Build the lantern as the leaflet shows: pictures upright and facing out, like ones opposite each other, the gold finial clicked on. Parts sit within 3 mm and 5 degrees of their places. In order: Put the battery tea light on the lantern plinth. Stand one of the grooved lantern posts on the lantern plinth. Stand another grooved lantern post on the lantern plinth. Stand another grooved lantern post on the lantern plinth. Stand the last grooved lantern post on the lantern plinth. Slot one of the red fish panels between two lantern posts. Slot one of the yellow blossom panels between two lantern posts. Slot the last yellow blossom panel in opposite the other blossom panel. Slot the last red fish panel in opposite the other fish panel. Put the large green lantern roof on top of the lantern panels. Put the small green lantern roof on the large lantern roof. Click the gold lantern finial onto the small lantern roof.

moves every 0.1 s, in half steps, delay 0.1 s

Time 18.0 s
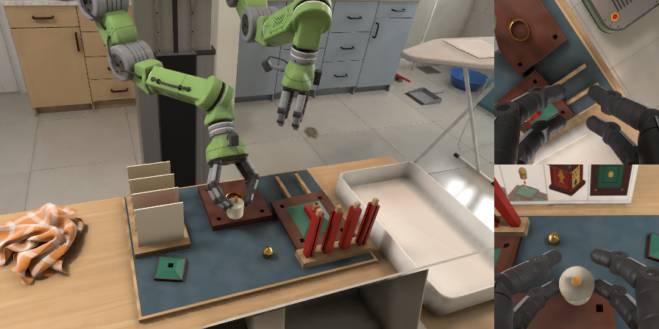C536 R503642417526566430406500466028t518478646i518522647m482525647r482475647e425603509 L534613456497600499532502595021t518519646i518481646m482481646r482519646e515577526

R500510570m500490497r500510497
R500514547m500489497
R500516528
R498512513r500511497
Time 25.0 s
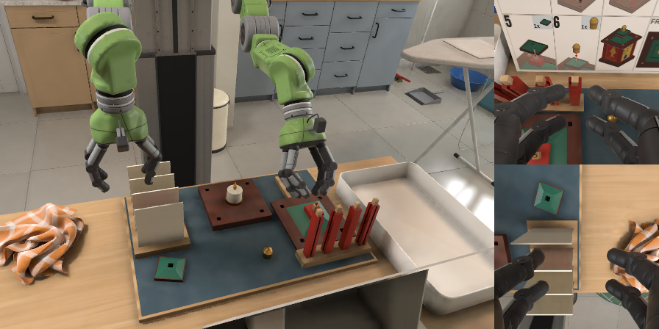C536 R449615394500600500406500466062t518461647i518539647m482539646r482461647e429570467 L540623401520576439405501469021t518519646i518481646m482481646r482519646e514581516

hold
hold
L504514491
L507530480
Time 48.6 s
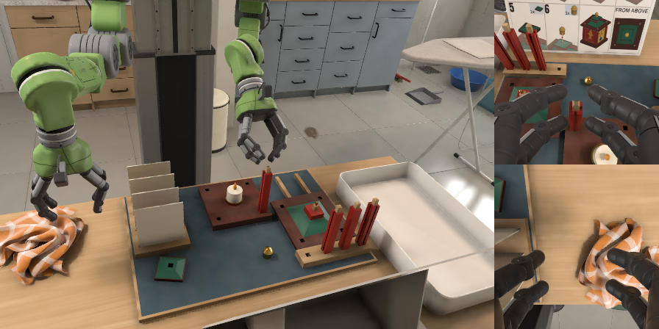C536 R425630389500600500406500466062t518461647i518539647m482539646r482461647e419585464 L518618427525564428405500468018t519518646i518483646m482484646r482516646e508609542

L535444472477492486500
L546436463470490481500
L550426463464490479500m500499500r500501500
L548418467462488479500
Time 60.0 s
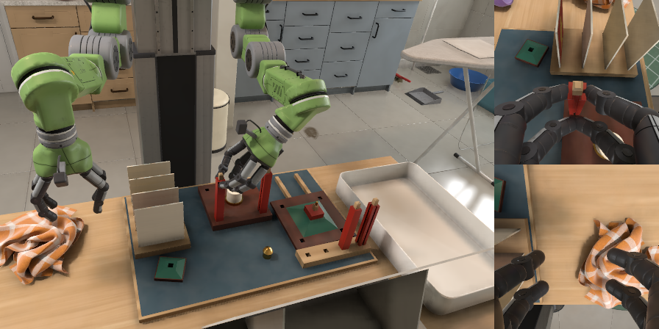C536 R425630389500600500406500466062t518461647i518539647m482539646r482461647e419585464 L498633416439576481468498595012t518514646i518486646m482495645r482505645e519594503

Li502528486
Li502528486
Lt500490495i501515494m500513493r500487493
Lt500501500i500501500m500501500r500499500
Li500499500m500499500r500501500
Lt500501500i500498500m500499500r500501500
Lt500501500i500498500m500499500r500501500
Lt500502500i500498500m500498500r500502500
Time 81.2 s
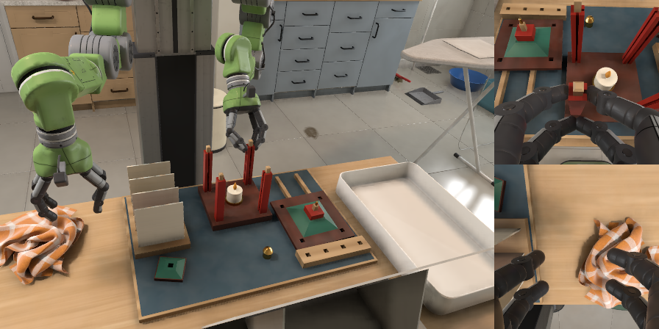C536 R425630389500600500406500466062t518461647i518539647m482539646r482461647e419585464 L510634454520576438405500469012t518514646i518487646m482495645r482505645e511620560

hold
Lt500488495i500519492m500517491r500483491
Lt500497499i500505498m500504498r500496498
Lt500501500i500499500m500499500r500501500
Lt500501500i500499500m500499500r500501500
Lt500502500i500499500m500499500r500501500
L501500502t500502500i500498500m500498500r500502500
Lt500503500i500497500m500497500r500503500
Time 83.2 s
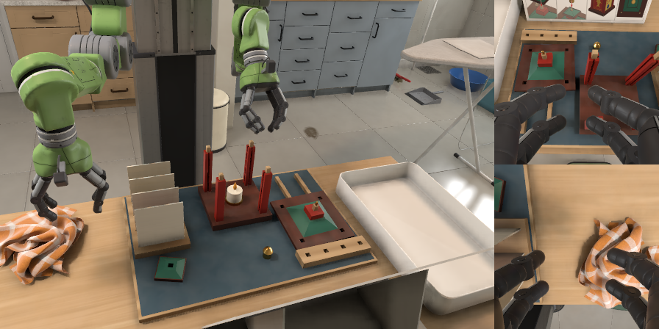C536 R424630389500600500406500466062t518461647i518539647m482539646r482461647e419585464 L524614449520576438405500469021t518518646i518481646m482481646r482519646e508614548

L603486466
L605494465
L604500464
L602506465
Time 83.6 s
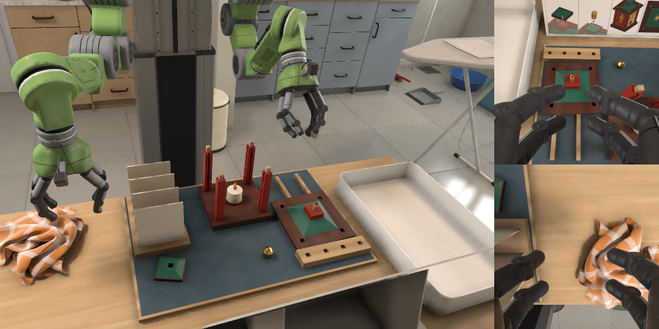C536 R425630389500600500406500466062t518461647i518539647m482539646r482461647e419585464 L546612441519576439405500469022t518518646i518481646m482481646r482519646e513611536

L599510467
L589510470
L568510478
L544508488
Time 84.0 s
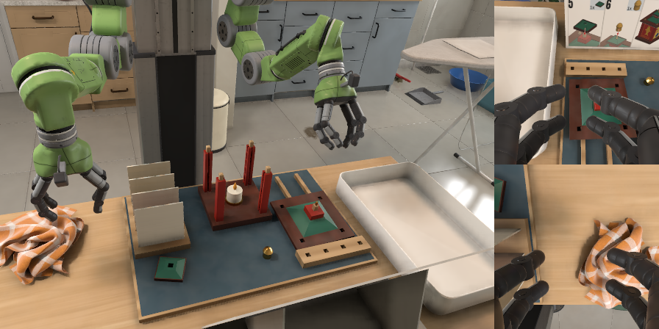C536 R425630389500600500406500466062t518461647i518539647m482539646r482461647e419585464 L565614434519576439405500469022t518518646i518481646m482481646r482519646e520610528

L519504496
hold
L498500501
hold
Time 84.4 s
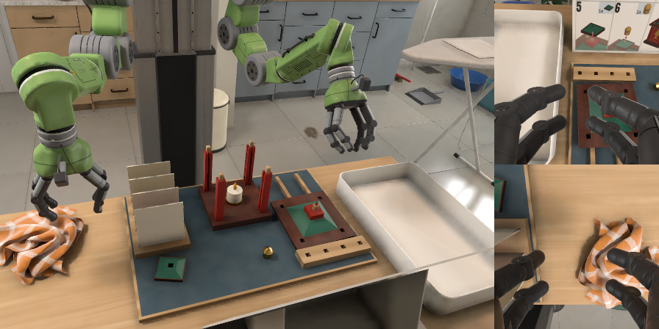C536 R425630389500600500406500466062t518461647i518539647m482539646r482461647e419585464 L568615433520576438405500469022t518518646i518481646m482481646r482519646e521610527

L501498502
R501490502e501492497 L501490502e501492497
R499478503e501480497 L499480503e499480498
R499466503e501468497 L499468503e500468500
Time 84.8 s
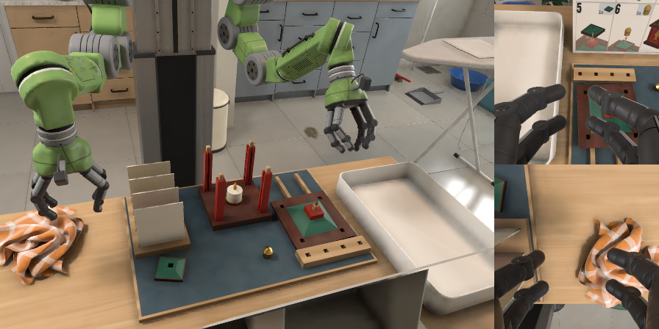C536 R425628389500600500406500466062t518461647i518539647m482539646r482461647e419583464 L568613433520576438405500469022t518518646i518481646m482481646r482519646e521608527

R499458503e501460497 L499458503e501460497
R499450503e501452497 L499448503e502454496
R499444503e501448497 L499444503e501452495
R499446503e501450497 L499448503e502452496
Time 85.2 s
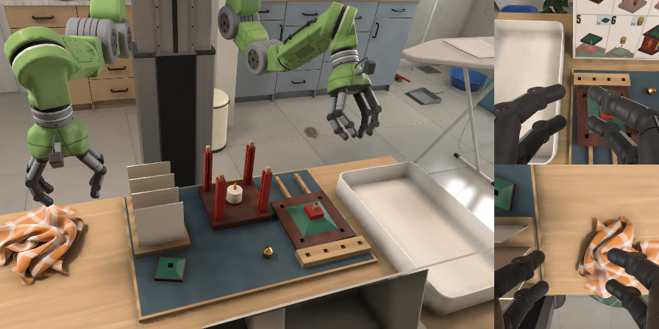C536 R425617389500600500406500466062t518461647i518539647m482539646r482461647e419573464 L568602433520576438405500469022t518518646i518481646m482481646r482519646e522598526

R499454503e501456497 L498454501e501454497
R499458503e501458497 L498456501e499456498
R499456503e501458497 L499456503e501456497
R501456502e501458497 L499456503e501458497
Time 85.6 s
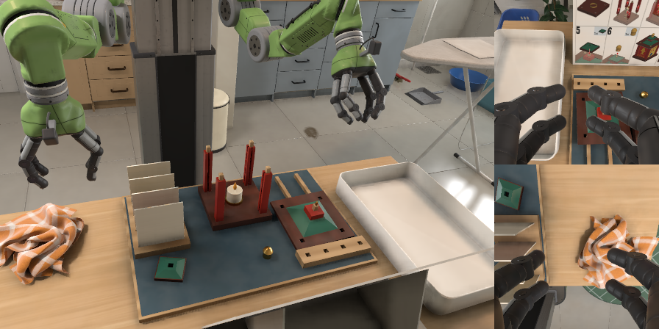C536 R425607389500600500406500466062t518461647i518539647m482539646r482461647e419563464 L568593433520576438405500469022t518518646i518481646m482481646r482519646e522588526

R501456502e501458497 L501458502e501458497
R499456503e501458497 L501458502e501458497
R499458503e501458497 L499458503e500458500
R499458503e501458497 L499456503e499458498
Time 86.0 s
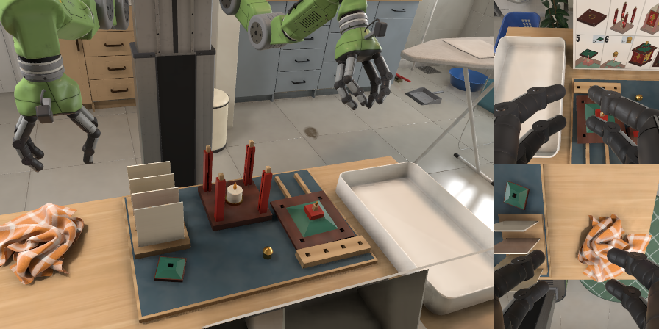C536 R425598389500600500406500466062t518461647i518539647m482539646r482461647e419554464 L568584433520576438405500469022t518518646i518481646m482481646r482519646e522579526

R499458503e501458497 L499456503e501458497
R499458503e501458497 L499458503e501460497
R499458503e501460497 L499460503e501460497
R499460503e501462497 L499462503e500462500
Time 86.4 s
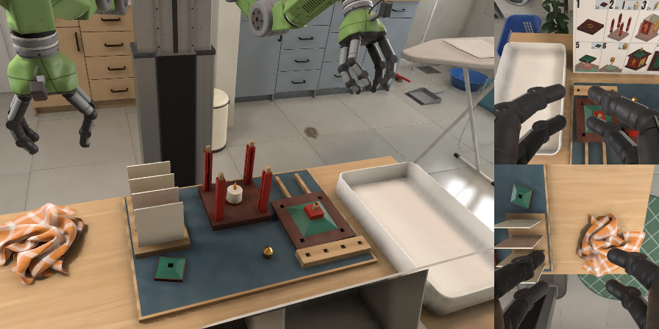C536 R425589389500600500406500466062t518461647i518539647m482539646r482461647e419545464 L568575433520576438405500469022t518518646i518481646m482481646r482519646e522570526

R499468503e501468497 L499470503e498466501
R499482503e501478497 L499480503e498476501
hold
hold
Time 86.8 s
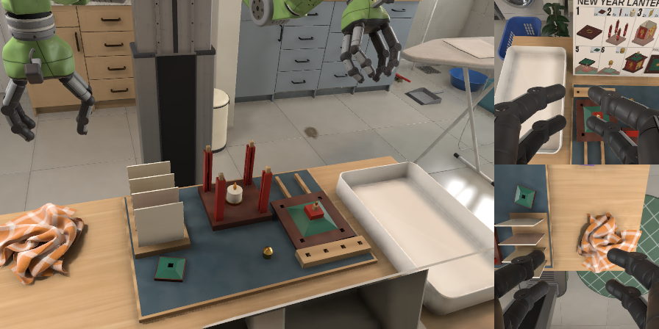C536 R424585389500600500406500466062t518461647i518539647m482539646r482461647e419540464 L568570433520576438405500469022t518518646i518481646m482481646r482519646e521565527

hold
hold
hold
R509506518500512500500t500504500i500496500m500496500r500504500
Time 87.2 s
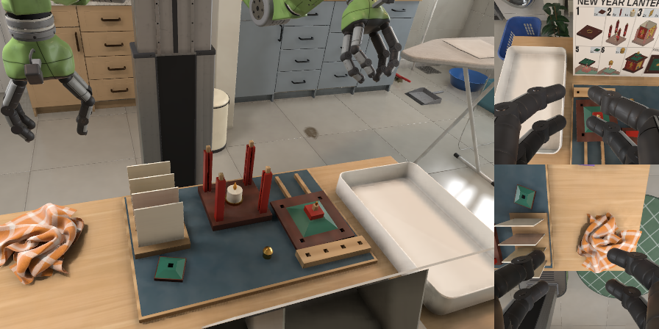C536 R425585389500600500406500466062t518461647i518539647m482539646r482461647e419540464 L568570433520576438405500469022t518518646i518481646m482481646r482519646e521565527

R519520535500524500500t500510500i500490500m500491500r500510500
R528534551500542500500t500512500i500488500m500488500r500512500e509530543
R536544560500558500500t500512500i500488500m500488500r500512500
R537548562500564500500t500512500i500488500m500488500r500512500
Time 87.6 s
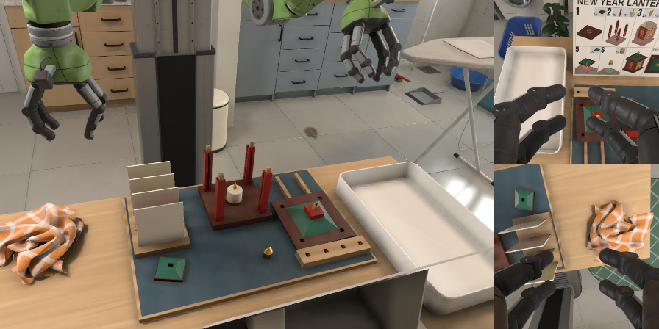C536 R430592398500600500400500496038t518473647i518528647m482528647r482472647e420547473 L568570433520576438405500469022t518518646i518481646m482481646r482519646e521565527

R536548560500568500500t500511500i500488500m500488500r500512500
R533546555500570500500t500503499i500496499m500496499r500505499
R530546554502568499500t500508497i500488496m500488496r500513496
R530546554502568499500t500502500i500497500m500496500r500503500
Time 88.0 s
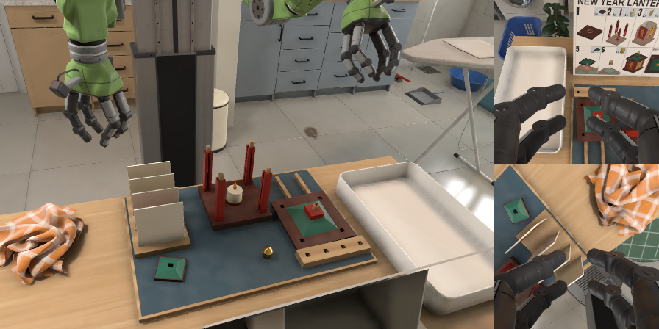C536 R438603410500600499411500545018t518483645i518517645m482517645r482484646e422559484 L568570433520576438405500469022t518518646i518481646m482481646r482519646e521565527

R532546553502570499500t500504499i500494498m500494498r500506498
R534550557500570500500t500498502i500502502m500503502r500497502 L499498503
R535554558500568500500t500502499i500497499m500497499r500504499
R532558558501562497500t500507497i500489496m500490496r500511496
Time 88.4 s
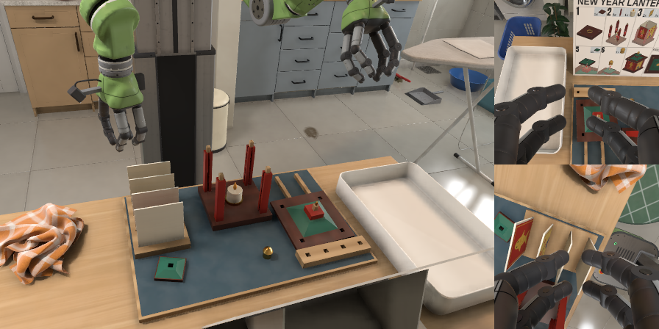C536 R445614422499600499445500584012t518485646i518514646m482514645r482487646e422570494 L568570433520576438405500469022t518518646i518481646m482481646r482519646e521565527

R529558553501552497500t500499501i500502501m500501501r500498501
R521550539500532500500
R513536522500512500500
R506518510
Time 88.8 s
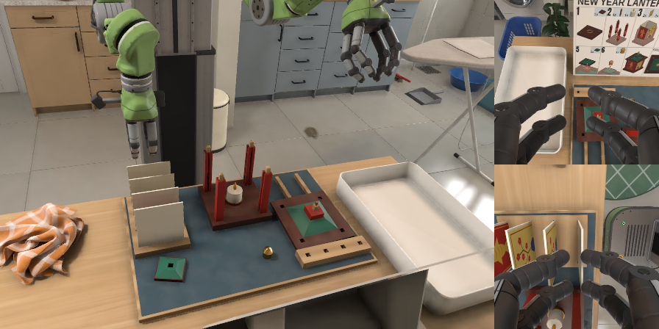C536 R450625431500600499468500595014t518485647i518514646m482514646r482486646e421577501 L568570433520576438405500469022t518518646i518481646m482481646r482519646e521565527

hold
hold
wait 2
R497500502
hold
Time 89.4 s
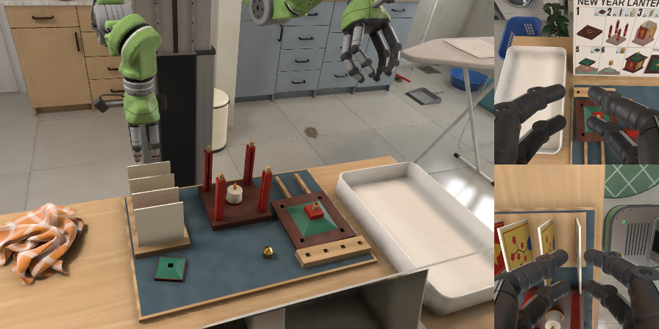C536 R450625431500600500468500595015t518484647i518515646m482515646r482485647e421577501 L568570433520576438405500469022t518518646i518481646m482481646r482519646e521565527

hold
hold
R498514504500502500500
R499530505
R499538505
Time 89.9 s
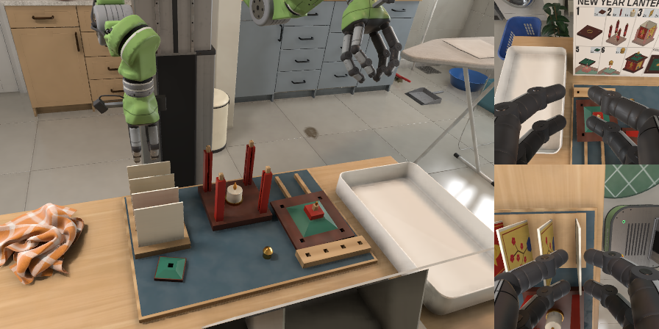C536 R449628431500600500469500595015t518484647i518515646m482515646r482485647e421579502 L568570433520576438405500469022t518518646i518481646m482481646r482519646e521565527

R499536505500500500500
R498530504
R499524503
R501512497
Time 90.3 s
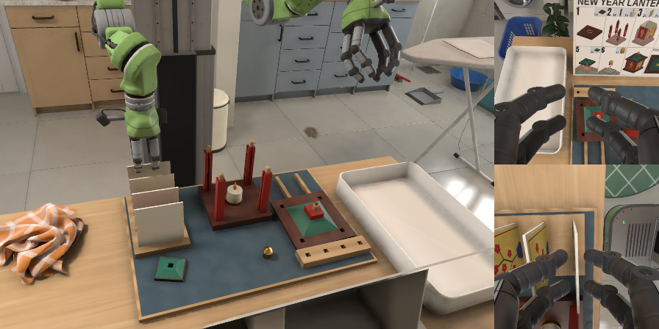C536 R449635432500600500469499595015t518484647i518515646m482515646r482485647e420581502 L568570433520576438405500469022t518518646i518481646m482481646r482519646e521565527

R501504495
R500498496
hold
hold
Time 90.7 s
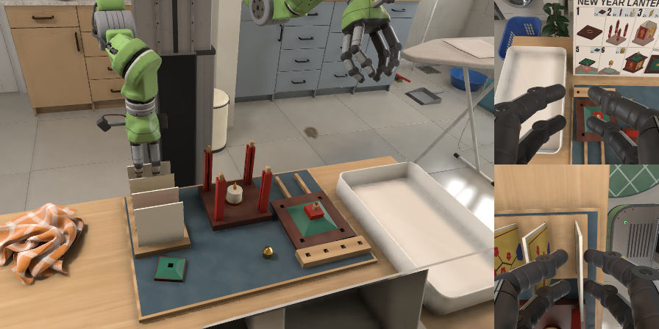C536 R450636431500600500469500595015t518484647i518515646m482515646r482485647e421581502 L568570433520576438405500469022t518518646i518481646m482481646r482519646e521565527

Rt500503500i500498500m500498500r500503500
Rt500506500i500495500m500496500r500505500
Rm500496500r500505500
Rt500506500i500495500m500496500r500505500
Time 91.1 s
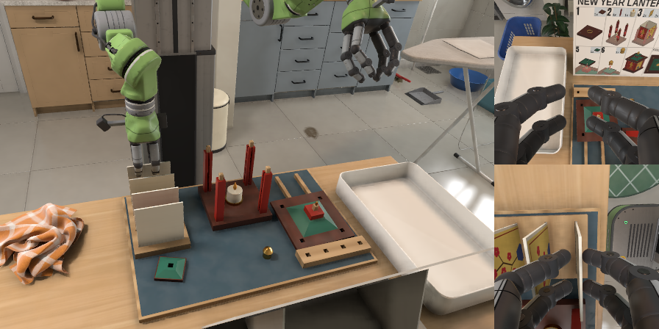C536 R450636431500600500469500595006t518489647i518512647m482512646r482489647e421581502 L568570433520576438405500469022t518518646i518481646m482481646r482519646e521565527

Rt500506500i500495500m500496500r500505500
Rt500505500i500495500m500496500r500505500
Rt500501499i500499500m500495500r500505500
Rt500506497i500492496m500492497r500507497
Rt500516491i500479488m500480489r500520488
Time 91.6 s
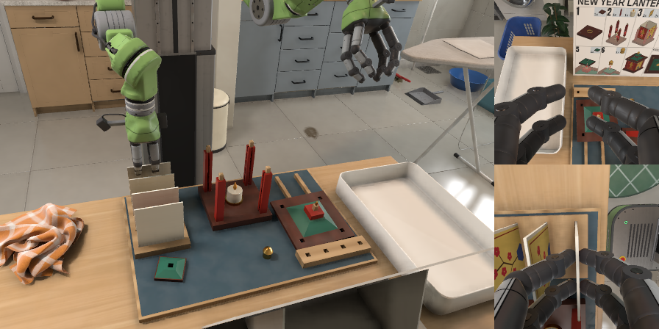C536 R450636431500600500469500595000t518493647i518508647m482508647r482493647e421581502 L568570433520576438405500469022t518518646i518481646m482481646r482519646e521565527

Rt500524486i500468480m500469480r500531479
Rt500524485i500467478m500468478r500532477
R499496503t500523486m500469479r500531479
R499482503i500467479
R499468503
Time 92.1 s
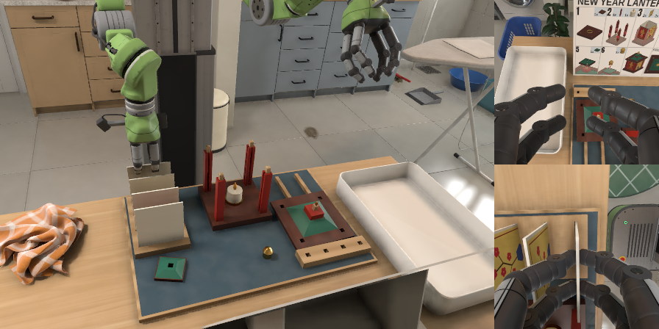C536 R450636431500600500469500595000t518495646i518508646m482507646r482495646e421581502 L568570433520576438405500469022t518518646i518481646m482481646r482519646e521565527

R498458501
R500450500
R500432500
R498416501
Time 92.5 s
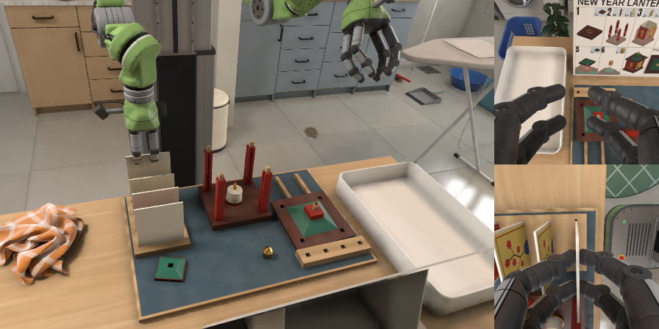C536 R450626431500600500469500595000t518495646i518508646m482507646r482495646e421577501 L568570433520576438405500469022t518518646i518481646m482481646r482519646e521565527

R498414501502504499500
R501426502502508499500
R507442500501520502500
R515458498501534502500
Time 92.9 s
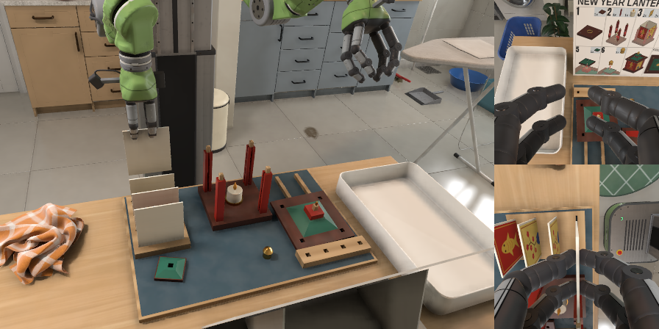C536 R450609431501600500473500596000t518495646i518508646m482507646r482495646e422569498 L568570433520576438405500469022t518518646i518481646m482481646r482519646e521565527

R523466496502546499500
R532470495502554499500
R538472494500560500500
R539476495500566500500
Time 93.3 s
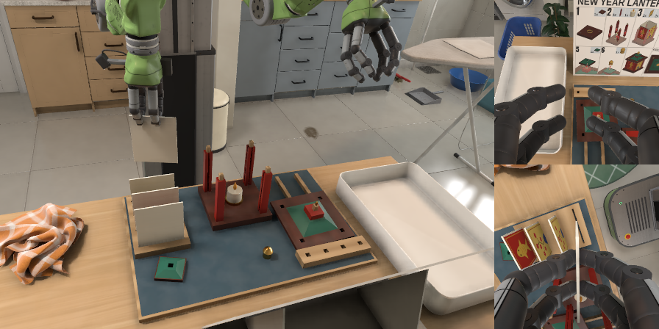C536 R456602429500600500510500600000t518495646i518508646m482507646r482495646e425566494 L568570433520576438405500469022t518518646i518481646m482481646r482519646e521565527

R539480495500568500500
R536482495500566500500
R536484495500566500500
R538486494500568500500
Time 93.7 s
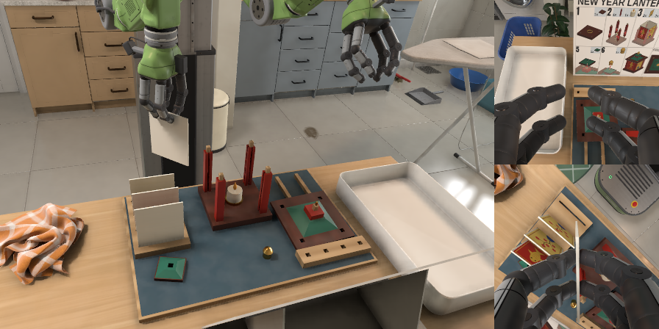C536 R465598428500600500557500582000t518495646i518508646m482507646r482495646e430562490 L568570433520576438405500469022t518518646i518481646m482481646r482519646e521565527

R536488495499568498500
R536488495499568498500
R536488495499568498500
R535490496500568500500
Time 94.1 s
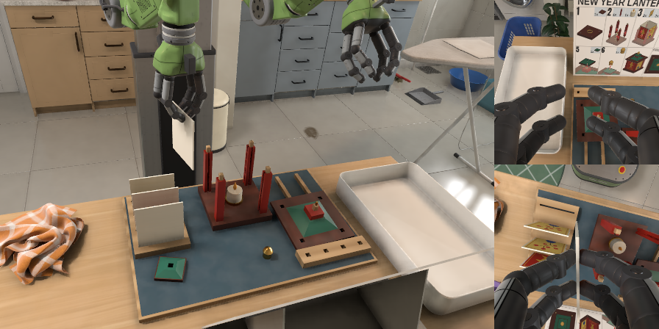C536 R473596426500600501590500544000t518495646i518508646m482507646r482495646e435560486 L568570433520576438405500469022t518518646i518481646m482481646r482519646e521565527

R535490496500568500500
R536492495499568498500
R538492494499566498500
R536492495499568498500
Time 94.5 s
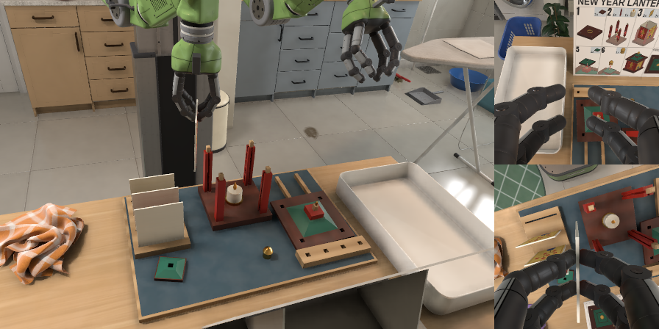C536 R481594425500600501600500494000t518495646i518508646m482507646r482495646e440559482 L568570433520576438405500469022t518518646i518481646m482481646r482519646e521565527

R536492495499568498500
R538494494499568498500
R541494494500568500500
R543494493500568500500
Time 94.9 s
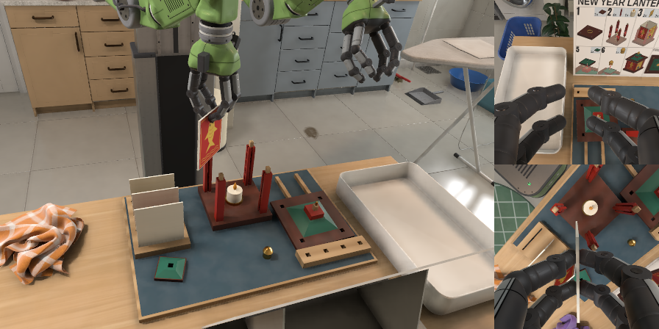C536 R490593423500600501584501446000t518495646i518508646m482507646r482495646e446558478 L568570433520576438405500469022t518518646i518481646m482481646r482519646e521565527

R546496491499568498500
R549498492499566498500
R549500492499560498500
R545504494497550499500
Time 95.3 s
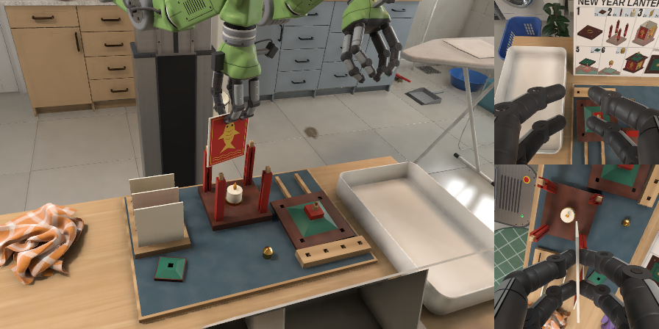C536 R501593421499600501548501412000t518495646i518508646m482507646r482495646e454557473 L568570433520576438405500469022t518518646i518481646m482481646r482519646e521565527

R535510496497530499500
R524514497
R509508499
hold
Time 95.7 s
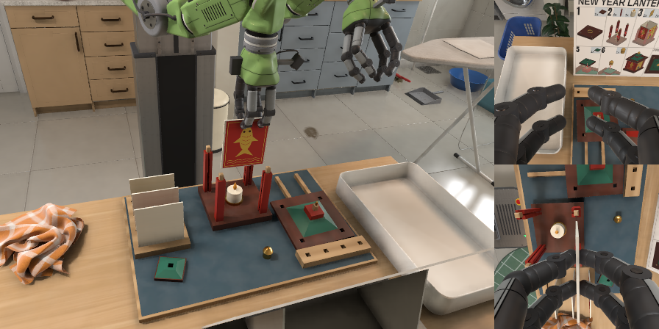C536 R509596420499600501531501405000t518495646i518508646m482507646r482495646e458559471 L568571433520576438405500469022t518518646i518481646m482481646r482519646e521565527

R495498503
R497498502
hold
R498500501
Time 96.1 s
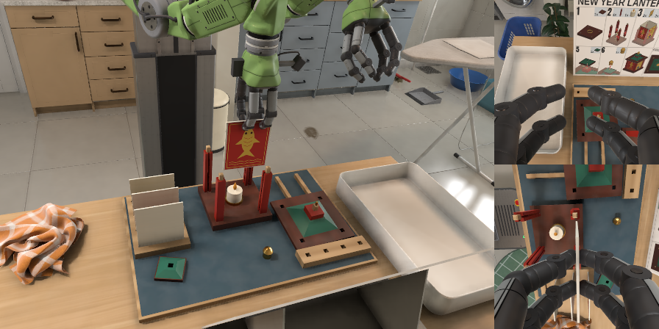C536 R509596420500600500531500405000t518495646i518508646m482507646r482495646e458560471 L568570433520576438405500469022t518518646i518481646m482481646r482519646e521565527

R499508505500498500500
R500516507500496500500
R499520505
R498518504
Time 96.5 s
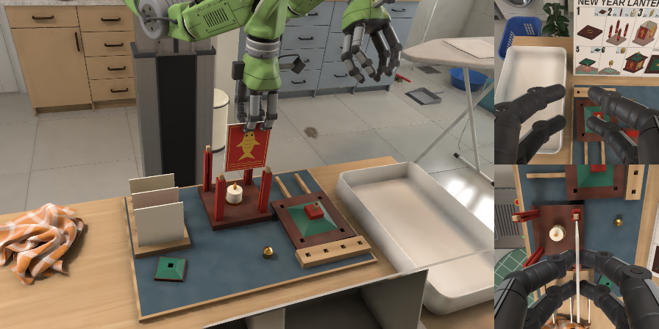C536 R509598420499600500533501405000t518495646i518508646m482507646r482495646e458562472 L568570433520576438405500469022t518518646i518481646m482481646r482519646e521565527

R497510502499500498500
R498502501
hold
hold
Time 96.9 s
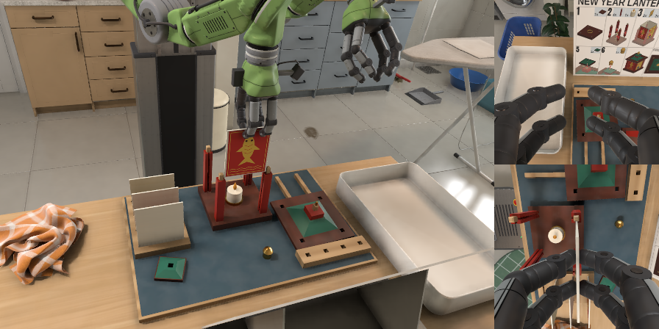C536 R509601420500600500533500405000t518495646i518508646m482507646r482495646e458563472 L568570433520576438405500469022t518518646i518481646m482481646r482519646e521565527

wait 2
R495498503
Re499490498
hold
Rt500522487m500468479
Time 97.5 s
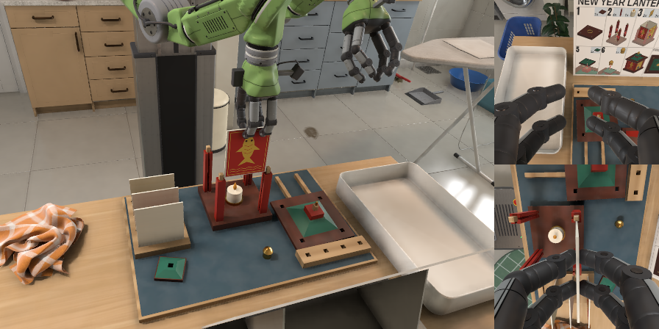C536 R509601420500600500533500405000t518495646i518508646m482507646r482495646e458563473 L568570433520576438405500469022t518518646i518481646m482481646r482519646e521565527

hold
R497498502
R497500502
R495506503
R495508503
R497506502
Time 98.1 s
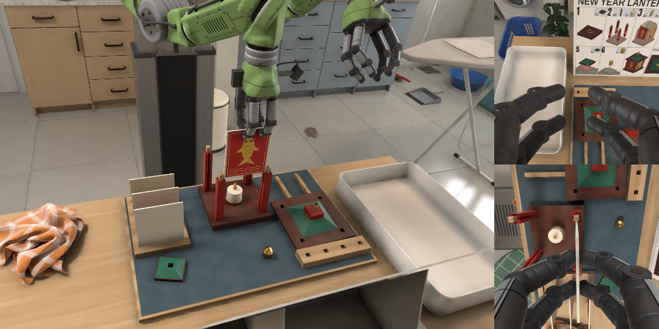C536 R509602420500600500533500405000t518495646i518507646m482507646r482495646e457564473 L568570433520576438405500469022t518518646i518481646m482481646r482519646e521565527

R498506501
R497508502
R497504502
hold
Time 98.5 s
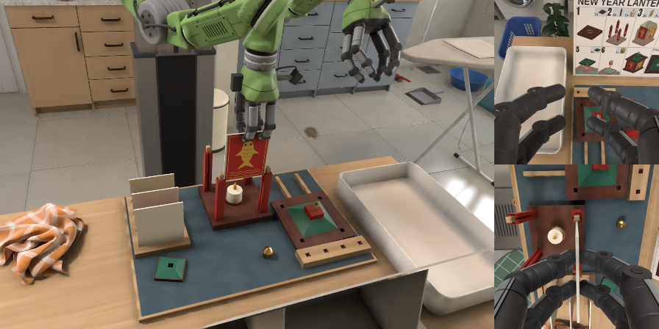C536 R509604420500600500533500405000t518495646i518507646m482507646r482495646e457564473 L568570433520576438405500469022t518518646i518481646m482481646r482519646e521565527

hold
R497516502
R497536502
R498548501
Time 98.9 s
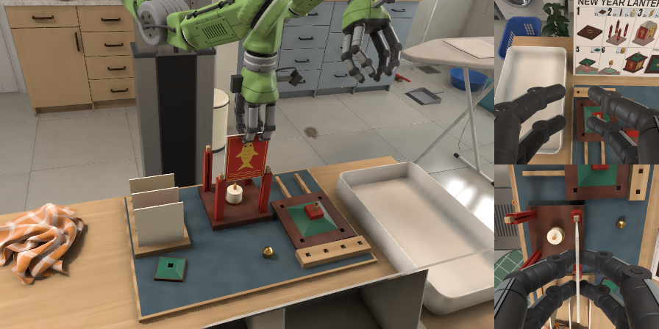C536 R509606420500600500533500405000t518495646i518507646m482507646r482495646e457566473 L568570433520576438405500469022t518518646i518481646m482481646r482519646e521565527

R498550501
R498554504
R497554502
R497552502
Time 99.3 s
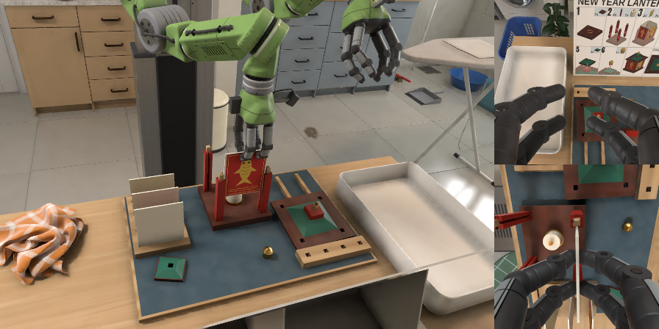C536 R509618420500600501533501405000t518495646i518507646m482507646r482495646e456570475 L568570433520576438405500469022t518518646i518481646m482481646r482519646e521565527

R497550502
R497544502
R497534502
R497524502
